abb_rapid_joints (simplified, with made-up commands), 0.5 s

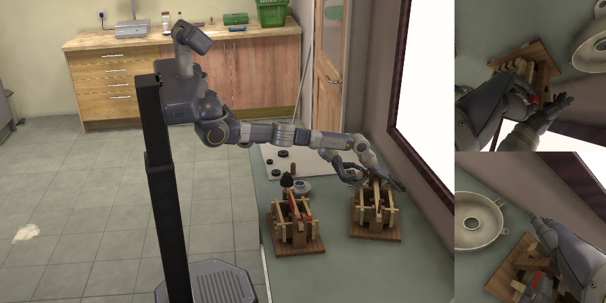R joints -8 73 77 18 -76 -48 8, 736 -228 862, -11 3 -99, 96 -27 -12, 29, tips 57 103 74, 26 140 101, 4 153 102, -18 144 97, -39 121 88. L joints -34 54 0 34 21 -35 -168, 683 -213 932, 89 -45 -6, 27 42 87, 12, tips 16 -35 124, 23 -63 125, 6 -60 125, -10 -43 56, -22 -42 51. Torso joints 611. Base. Camera -118 -1617 1908, 15 87 -48, 98 -21 -7
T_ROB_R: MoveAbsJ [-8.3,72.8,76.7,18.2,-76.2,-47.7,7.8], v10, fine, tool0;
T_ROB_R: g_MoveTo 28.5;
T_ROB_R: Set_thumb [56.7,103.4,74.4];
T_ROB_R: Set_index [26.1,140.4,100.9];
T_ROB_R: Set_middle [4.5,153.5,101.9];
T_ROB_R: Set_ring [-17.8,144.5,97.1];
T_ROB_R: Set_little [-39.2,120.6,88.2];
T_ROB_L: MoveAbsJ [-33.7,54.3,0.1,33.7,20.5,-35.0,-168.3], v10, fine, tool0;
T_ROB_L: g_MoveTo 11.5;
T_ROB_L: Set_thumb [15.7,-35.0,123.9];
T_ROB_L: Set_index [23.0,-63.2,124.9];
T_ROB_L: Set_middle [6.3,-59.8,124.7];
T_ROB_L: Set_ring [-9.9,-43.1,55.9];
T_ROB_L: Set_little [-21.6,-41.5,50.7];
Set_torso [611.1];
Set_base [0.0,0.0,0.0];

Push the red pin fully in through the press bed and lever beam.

T_ROB_R: MoveAbsJ [-7.9,71.9,77.0,17.7,-76.0,-46.9,7.8], v20, fine, tool0;
T_ROB_R: g_MoveTo 27.8;
T_ROB_R: Set_thumb [55.1,104.4,74.3];
T_ROB_R: Set_index [26.9,142.9,97.7];
T_ROB_R: Set_middle [4.8,152.9,102.2];
T_ROB_R: Set_little [-39.7,122.3,85.1];
T_ROB_L: MoveAbsJ [-32.9,57.4,-2.0,28.4,23.3,-32.6,-169.5], v50, fine, tool0;
T_ROB_L: g_MoveTo 0.6;
T_ROB_L: Set_thumb [17.5,-59.8,112.9];
T_ROB_L: Set_index [22.0,-50.1,120.8];
T_ROB_L: Set_middle [5.3,-48.6,119.6];
T_ROB_L: Set_ring [-10.1,-43.3,55.7];
T_ROB_L: Set_little [-20.8,-40.8,51.3];
Set_torso [610.3];
